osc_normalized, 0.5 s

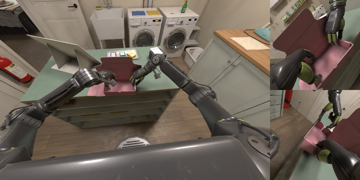R 500 -77 891, 1 2 -100, 4 100 2, 3, tips 18 62 119, 23 80 126, 6 80 125, -10 43 56, -22 42 51. L 476 106 947, 10 0 -99, -93 36 -10, 51, tips 15 -13 124, 24 -79 125, 6 -79 125, -10 -40 66, -22 -39 60. Base. Head -6 55. Camera 93 -9 1404, 57 -6 -82, -11 -99 0

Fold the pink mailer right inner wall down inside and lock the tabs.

[0.000, 0.000, 0.000, 0.000, 0.000, 0.000, 1.00, 0.000, 0.000, 0.000, 0.000, 0.000, 0.000, 0.000, 0.000, 0.000, 0.000, 0.000, 0.000, 0.000, 0.000, 0.000, 0.069, -0.030, 0.004, 0.049, 0.079, -0.533, -0.03, 0.000, 0.009, 0.005, 0.003, -0.011, 0.000, 0.000, -0.014, 0.002, 0.000, 0.000, 0.000, 0.003, 0.000, 0.006, 0.000, 0.000, 0.000, 0.000, 0.000]
